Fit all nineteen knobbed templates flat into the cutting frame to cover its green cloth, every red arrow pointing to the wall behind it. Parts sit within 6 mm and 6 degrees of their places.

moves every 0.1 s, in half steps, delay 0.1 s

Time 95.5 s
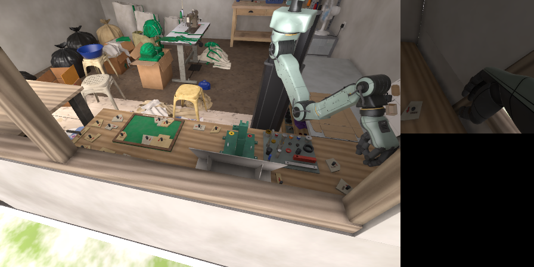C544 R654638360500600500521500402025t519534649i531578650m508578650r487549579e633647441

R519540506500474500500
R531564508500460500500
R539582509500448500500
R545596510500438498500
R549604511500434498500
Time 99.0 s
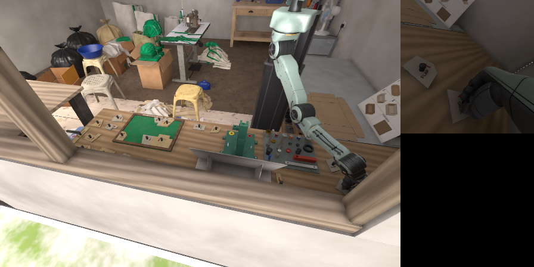C544 R683712368499600500600501503007t520542649i531567650m508569650r487549579e635655446

R500502500t500503498i499500499m500497499r500500496
Rt500503499
Rr500500497
Rr500501497
hold
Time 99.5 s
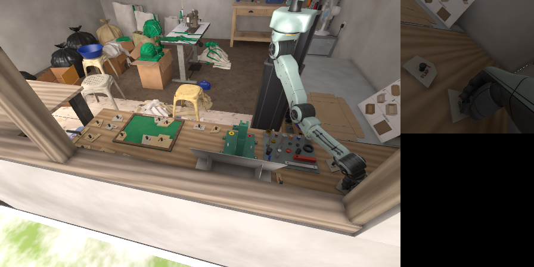C544 R683712368499600500600501503007t520542648i530568649m508568649r487549574e635655446

Rr500501498
R500496500
R500482500
R500464500t501504499r500500499
R500452500
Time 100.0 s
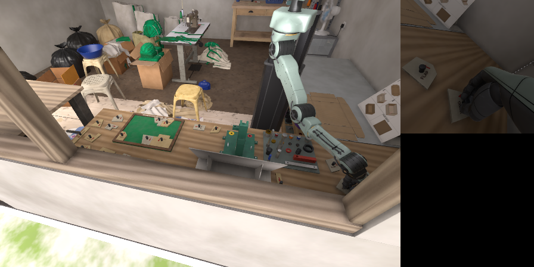C544 R683710368499600500600501503007t520542648i530568649m508568649r487550572e635655447

R500454500t500504499
R500472500i500498500r500501499
hold
hold
Rt500505499
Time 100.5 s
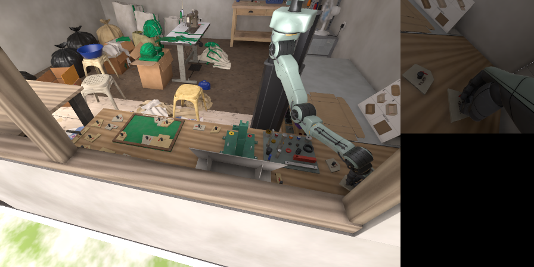C544 R683702368499600500600501503007t520542648i531567650m508568649r487551570e635655446

R500498500m500497499r500500499
R500492500e500492500
R500480500e500482500
R500468500e500470500
R500458502e500462500
R500450502e500456500
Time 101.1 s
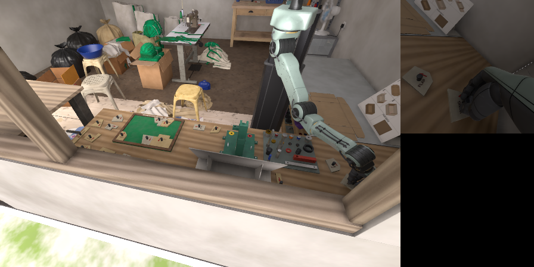C544 R683698368499600500600501503006t520542648i531567650m508568650r487551570e635651446

R500450500e500456498
R500456500e500458498
R498460500e498460500
R498460500e498460500
R500462500e500460500
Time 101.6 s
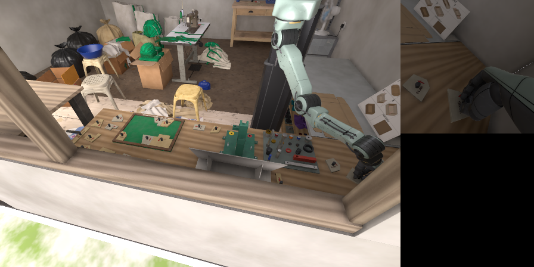C544 R683685368499600500600501503006t520542648i531567650m508568650r487551570e635639446

R500462500e500460500
R500460500e500460500
R500460500e500460500
R500460502e500460500
R500458502e500458500
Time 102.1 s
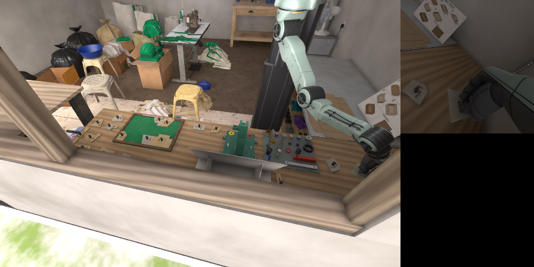C544 R683674368499600500600501503006t520542648i531567650m508568650r487551570e635628446

R500456500e500458500
R500460500e500460500
R500468500e500462500
R500480500e500470502
hold
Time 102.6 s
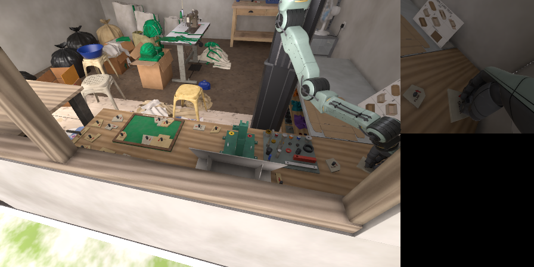C544 R683663368499600500600501503006t520542648i531567650m508568650r487551570e635616446

hold
hold
hold
R479492504500510500500
R456484506500522498500
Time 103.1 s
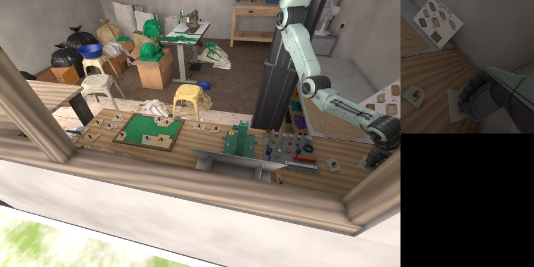C544 R683663368499600500600501503006t520542648i531567650m508568650r487551570e635615446

R437480511500530498500
R427476511500534500500
R416474513502540500500
R404470513502546500500
R392468514502552502500
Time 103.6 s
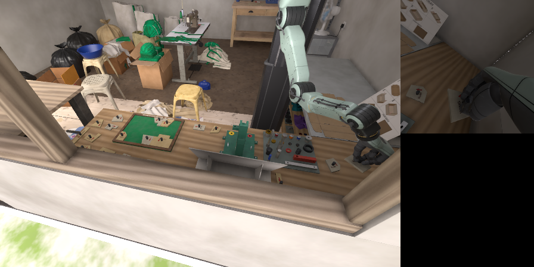C544 R666657371500600500596500473006t520542648i531568650m508568650r487551570e626628455

R383464515500554502500
R379464514500554500500
R380466512502554500500
R380466510502554502500
R380466510502552502500
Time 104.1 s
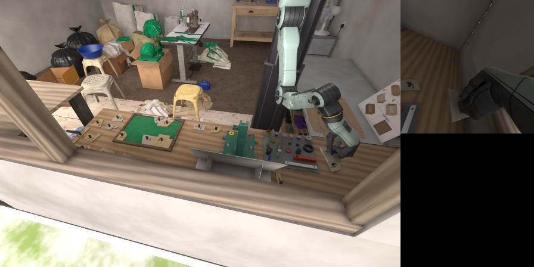C544 R634647375501600499571499429006t520542648i531568650m508568650r487551570e613638464

R380466510502550500500t499505499i499497499m500498500
R382468510502550500500
R386472513502546502500
R388482522502538502500
R388490532502532502500
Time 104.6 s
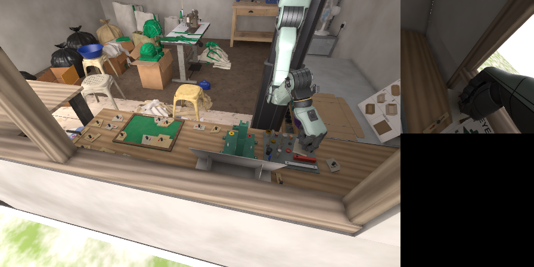C544 R601638378501600500530499405006t519542649i530567650m508568650r487551570e602639467

R383496537502530502500
R380498541500530502500
R382498543500530502500
R384498543502530502500
R384500543502528500500
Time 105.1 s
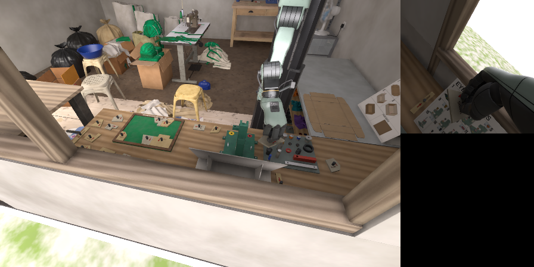C544 R569637388500600499501499400006t519542649i530567650m508568650r487551570e590641474

R388502542502528500500
R395502539502526502500
R407504540500524502500
R425512541500526502500
R435522545500530502500
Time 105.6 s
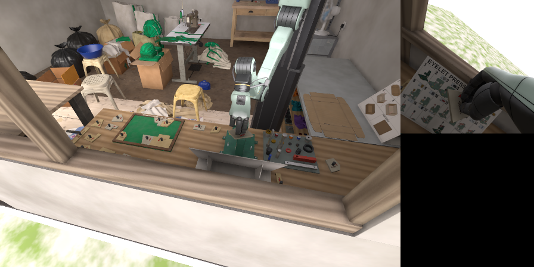C544 R539638400501600500475500403006t519542649i530567650m508568650r487551570e579640480

R429534556502538502500
R420546568502544502500
R417550574500548502500
R417552576500552500500
R418552578502554500500
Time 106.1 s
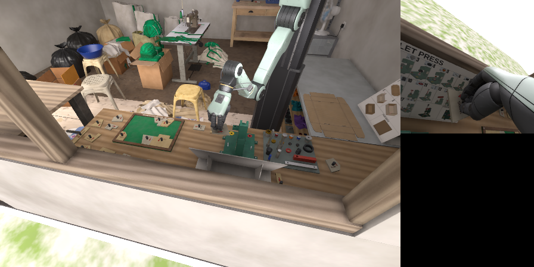C544 R518648417500600500441500419006t519542649i530567650m508568650r487551570e578646491

R422554579502556502500
R424554579502558502500
R424554579502558502500
R424554581502558502500
R425554584502558502500
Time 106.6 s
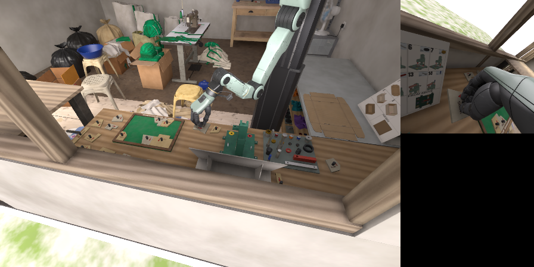C544 R496663439501600500408500461006t519542649i530567650m508568650r487551570e579650500

R427554584502560502500t500505498i500498499m499497498
R429552586502560502500
R429550588502560502500
R429550586502560502500
R429550586502558502500
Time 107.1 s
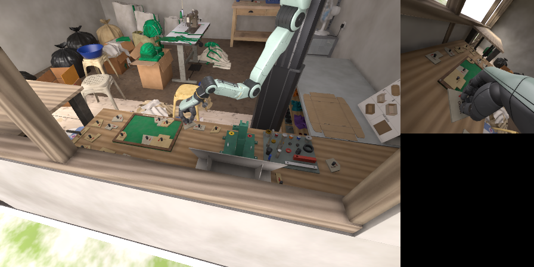C544 R476677463501600500402501517006t519543648i531567650m508568650r487551570e574650504

R430548589502558502500
R433546587502556502500
R436542584502552502500
R443536575502546500500
R454530561500540500500
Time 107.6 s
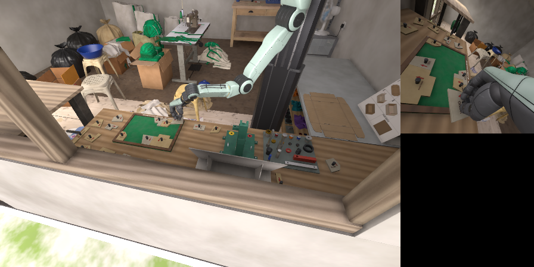C544 R457691487500600500424500565006t519543648i531567650m508568650r487551570e561642505

R466522542500528502500
R478512529502518502500
R492504513
hold
hold
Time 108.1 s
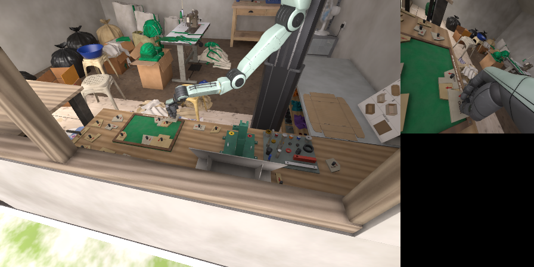C544 R448696498500600500442500581006t519543648i531567650m508568650r487551570e550634506

hold
hold
R501512492
R504526489
R504538491
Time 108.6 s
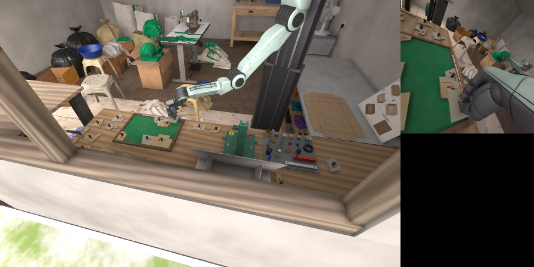C544 R449698497500600500442500581006t519543648i531567650m508568650r487551570e550634505

R503544494
R502538498
R502526500
R500512500
hold
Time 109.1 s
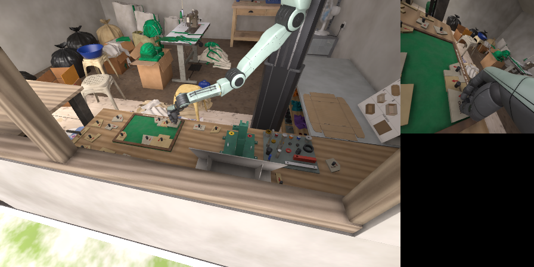C544 R449708496500600500442500581006t519543648i531567650m508568650r487551570e549632504

hold
R500500498500496500500
R500504498500494500500
R502510500
R502512500
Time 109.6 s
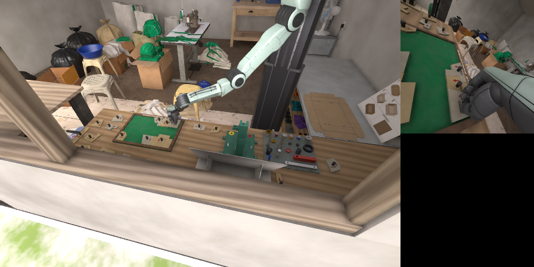C544 R449708496500600500440500580006t519543648i531567650m508568650r487551570e549633504

R502508502
R501504504
R503502507
R505500505
R504502503
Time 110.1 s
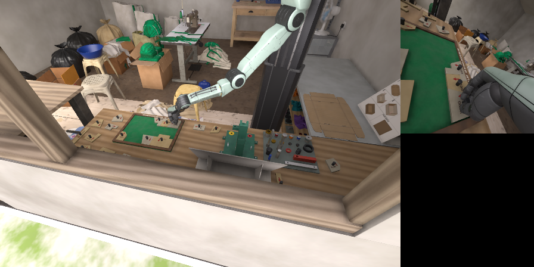C544 R450710497500600500440500580006t519543648i531567650m508568650r487551570e550633505

R502504500
R500502500
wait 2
R500500500t500503499m500499500
Rt500501500i500499500
Rt500499500i500501500m500501500
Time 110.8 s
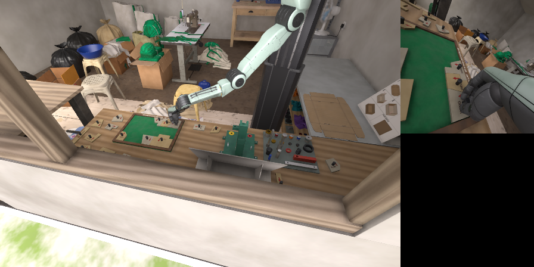C544 R450711497500600500440500580006t519543648i531567650m508568650r487551570e550634505

hold
Rt500499500i500501500m500501500
Rt500499500i500502500m500501500
Rt500498500i500502500m500502500
hold
R500496500t500499500i500502500m500502500r500499502
R505480497500498500500t500496500i500506500m500505500r500498506
R509462494500494500500t500495500i500508500m500507500r500499507
